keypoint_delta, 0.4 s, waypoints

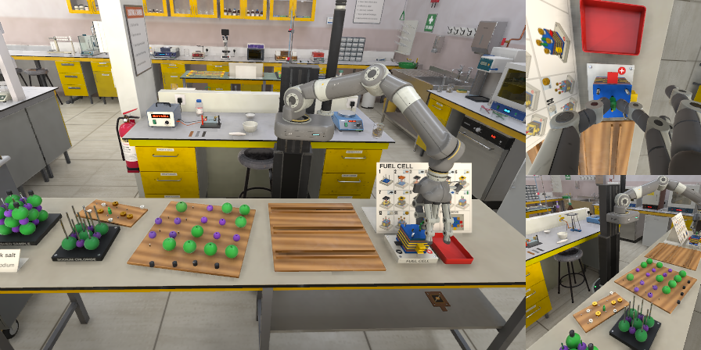R 592 638 816, 1 100 -9, 4 -9 -100, 7, tips 0 -16 176, 30 95 176, 0 14 178, -30 96 176. Base. Camera 775, 2 49 87, 100 -3 0

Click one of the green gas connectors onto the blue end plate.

R499510500501499492500500507t500510496i500500500m500485494r500500500 B500500500
